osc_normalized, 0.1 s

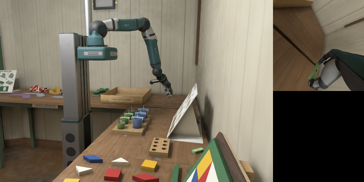R 532 371 138, 37 -15 -91, 39 92 1, 36, tips 15 11 124, 15 81 125, 6 44 64. Base. Camera 445 -1296 456, -11 98 -17, 99 11 0

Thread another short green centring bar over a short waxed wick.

[-0.038, -0.140, -0.002, 0.000, -0.007, -0.040, 0.55, 0.000, 0.000, 0.000, 0.000, 0.000, 0.000, 0.000, 0.000, 0.000, 0.000, 0.000, 0.000]
